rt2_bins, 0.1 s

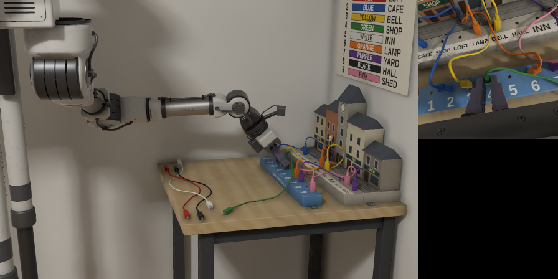R 821 294 55, 63 1 -78, 2 -100 0, 11. Base. Camera 318 -1146 517, 19 95 -25, 98 -19 0

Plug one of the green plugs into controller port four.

0 128 128 130 129 128 128 207 128 128 128
